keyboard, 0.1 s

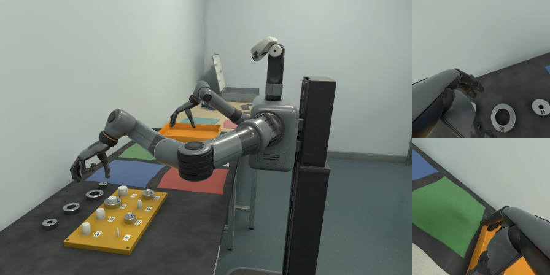R -119 397 1598, 0 100 0, -98 0 18, 96, tips 17 -13 122, 29 106 123, 6 107 125, -18 107 121. L -389 432 986, 0 100 1, 96 0 27, 79, tips 16 1 124, 28 -94 125, 6 -94 125, -13 -40 67. Base. Camera 523, 0 28 96, 100 -2 0

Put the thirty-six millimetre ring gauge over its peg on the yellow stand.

L> a2 f6 w2
